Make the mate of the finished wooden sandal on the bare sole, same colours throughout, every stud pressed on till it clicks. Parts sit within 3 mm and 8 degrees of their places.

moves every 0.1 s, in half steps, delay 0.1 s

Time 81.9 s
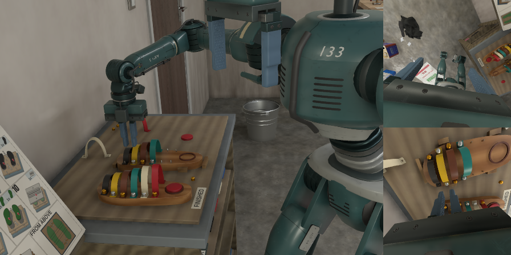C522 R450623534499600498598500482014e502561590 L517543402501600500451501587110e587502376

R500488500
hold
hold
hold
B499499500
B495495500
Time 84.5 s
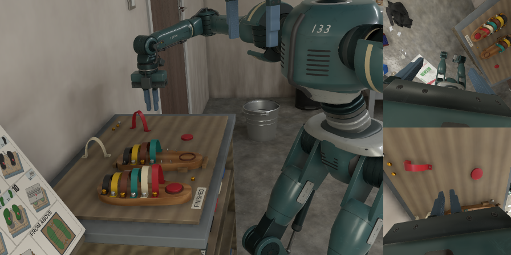C522 R462621593500600498598500481014e514560649 L529543461501600500451501587110e598502435

hold
R493500496500494500515
R487500491500486500500
R477502488500476500500
R470504483500468500500
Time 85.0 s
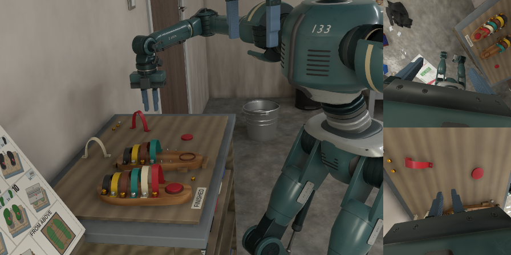C522 R460621592500600498599500488029e512561647 L529543461501600500451501587110e598502435

R467504481500464500500
R465502480500464500500
R465502480500464500500
R465504477500462500500
R465504477500462500500
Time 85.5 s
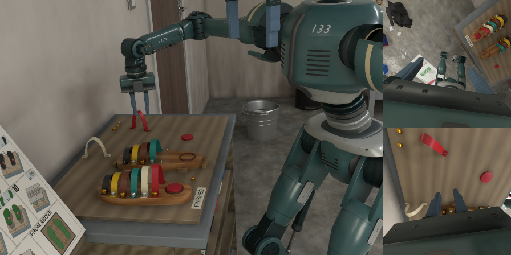C522 R452622588500600498598500518029e505562642 L529543461501600500451501587110e598502435

R465502480500464500500
R465502480502464501500
R464504479502462501500
R464504479500462500500
R465504477500464500500
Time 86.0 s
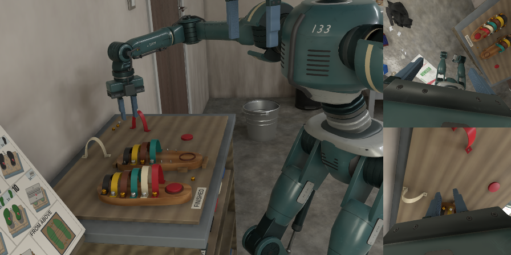C522 R442623581500600499584500554029e496564632 L529543461501600500451501587110e598502435

R465504477500464500500
R465504477500462500500
R465504477500462500500
R465504477499462502500
R465504477499462502500e477498462
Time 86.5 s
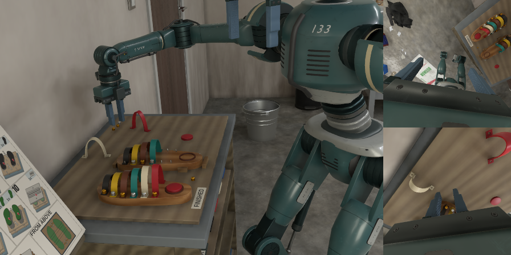C522 R433624576500600500564500577029e491566625 L529543461501600500451501587110e598502435

R465506477500464500500e482494462
R465506477500464500500e481498459
R465506477500462500500e480506454
R465506477500462500500
R467510477500464500500
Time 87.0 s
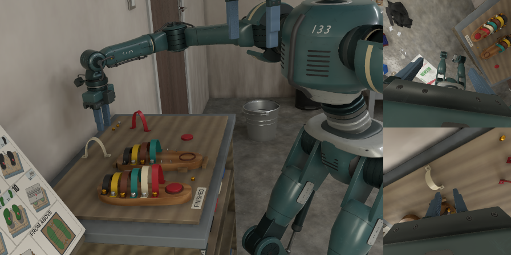C522 R423625569500600499531501595029e485566611 L529543461501600500451501587110e598501435

R471510479499468502500
R475510484499474502500
R483514489500482500500
R490518494500490500500
R495522497
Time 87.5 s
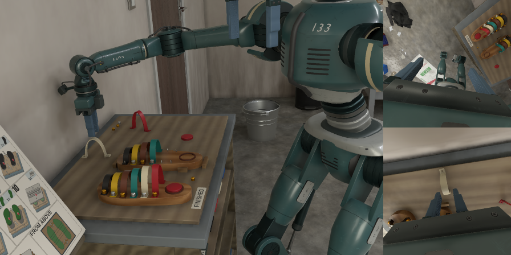C522 R416628564500600499508501600029e482568602 L529543461501600500451501587110e598501435

R498522499
R498514499
hold
hold
hold
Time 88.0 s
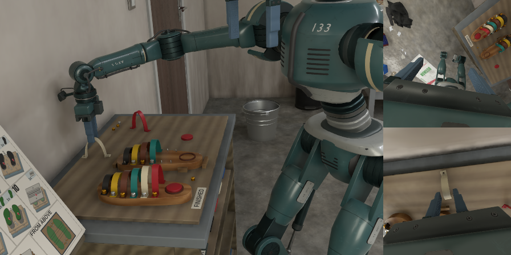C522 R416632564499600499507501600029e482569601 L529543461501600500451501587110e598501435

R501500498
R501500498500498500484
hold
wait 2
R500496500
R504482498500504500495
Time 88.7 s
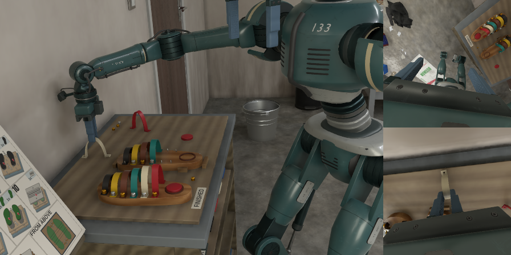C522 R416632564499600499506501600017e482569601 L529543461501600500451501587110e598501435

R511464498500510500500
R523454494500520500500
R533452490500530500500
R539456487500536500500
R542462487500538500500
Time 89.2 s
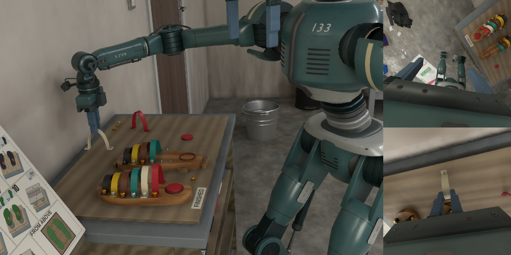C522 R421622562499600499523501597017e483565608 L529543461501600500451501587110e598501435

R543470485500536500500
R542472487501536498500
R542474487501538498500
R545476486500538500500
R545478486500538500500
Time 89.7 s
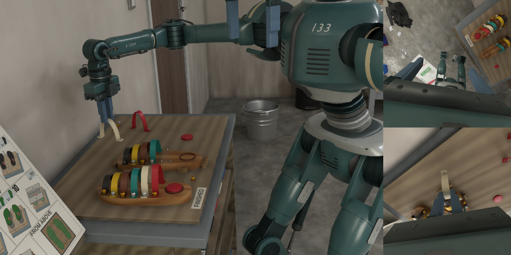C522 R433614558499600500555501584017e486562614 L529543461501600500451501587110e598501435

R543480485500538500500
R543482485500538500500
R543482485500536500500
R543482485500536500500
R543484485500538500500e503490509
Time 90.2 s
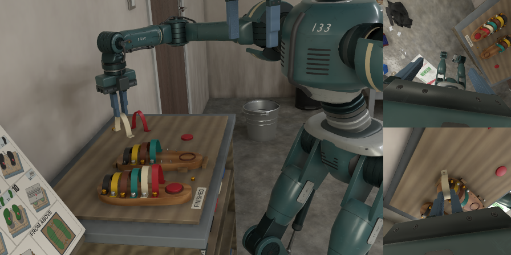C522 R444609555499600500578501563017e487562617 L529543461501600500451501587110e598501435

R543486485498538499500e502490508
R544488483498538499500e503494507
R546490484500538500500
R546490484500538500500
R544494483500538500500
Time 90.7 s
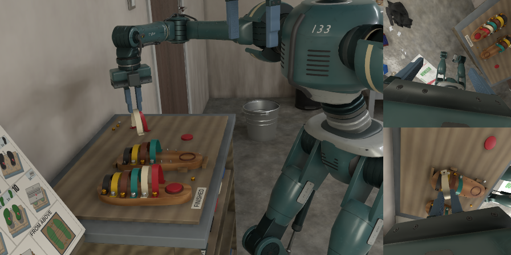C522 R456606551499600499594501533017e488560620 L529543461501600500451501587110e598502435

R542498482498538499500
R542502482498536499500
R544510483500536500500
R541528484500536500500
R537546486500532500500
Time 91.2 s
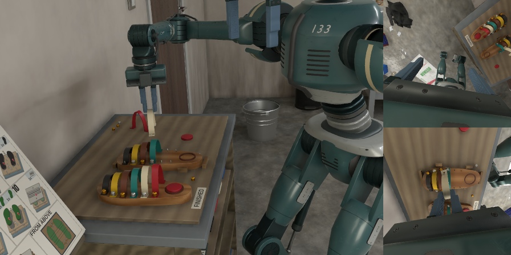C522 R469606546500600499600500496017e488561619 L529543461501600500451501587110e598502435

R525560490498522499500
R514564493498512499500
R507552497
R503534499
R500516500
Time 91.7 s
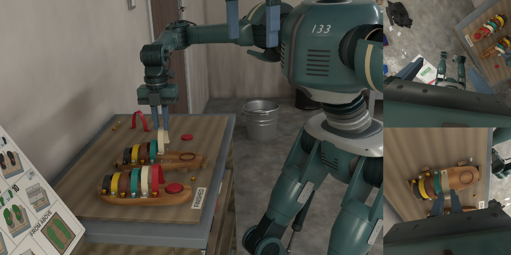C522 R474620544500600499598499482017e488565619 L529543461501600500451501587110e598502435

hold
R500500500
hold
hold
R500506500
R498514499
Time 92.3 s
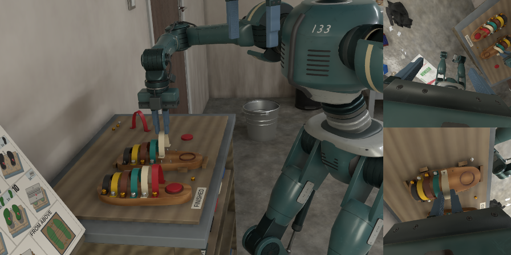C522 R474622544500600498598500482017e488566619 L529543461501600500451501587110e598502435

R499514497
R501508498
R500508500
R500510500
R500510500e500498500
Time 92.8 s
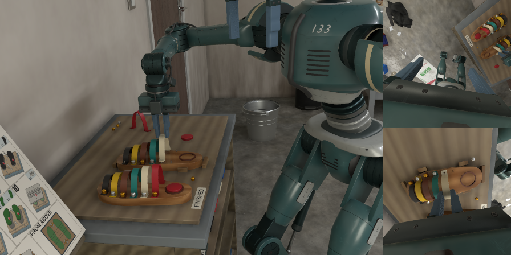C522 R474625544500600498598499482017e488567619 L529543461501600500451501587110e598502435

R500510500e500498500
Re500498500
hold
hold
hold
R500500500500500500510
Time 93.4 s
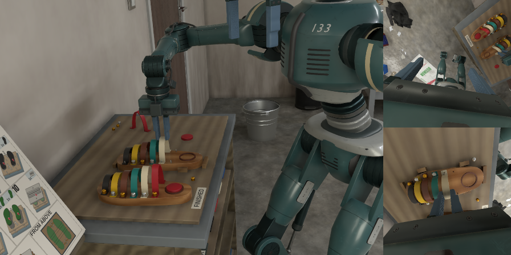C522 R474626544500600498598500482017e488567619 L529543461501600500451501587110e598502435

R500500500500500500507
hold
hold
R499492502
R497478505500498500500
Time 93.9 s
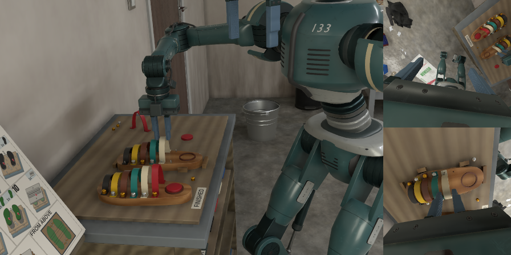C522 R474626544500600498598500482024e488567619 L529543461501600500451501587110e598502435

R491470521500492500500
R483472541502482501500
R478480560502474501506
R475488572500468500500
R473496580500464500500
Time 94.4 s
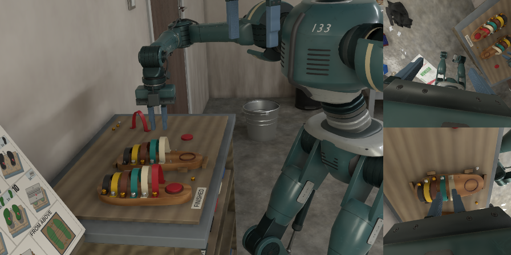C522 R470620554499600499600501497029e493564628 L529543461501600500451501587110e598502435

R470500580501464498500
R470502580501464498500
R471504579500464500500
R471506579500464500500
R473506580500462500500
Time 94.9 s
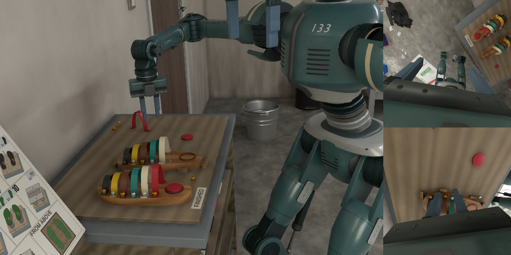C522 R462620573500600498597501526030e502563638 L529543461501600500451501587110e598502435

R471506579500462500500
R472508577502464501500
R473508575503464499500
R472508577501464498500
R472510577500464500500
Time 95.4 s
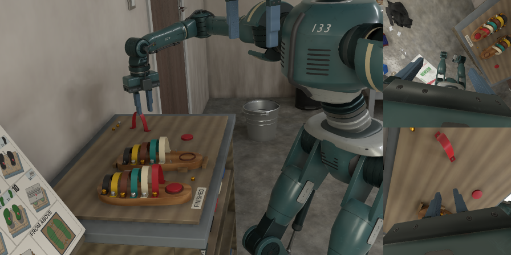C522 R454622594500600499582501557030e510561646 L529543461501600500451501587110e598502435

R472512577500464500500
R475512569500466500500
R477512559500472500500
R483514541500480500500
R490518527500486500500
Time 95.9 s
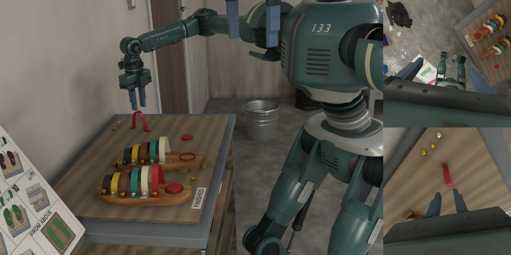C522 R447626614500600499560501580030e514561649 L529543461501600500451501587110e598502435

R494520513
R496522502
R498518499
R499510497499500502500
hold
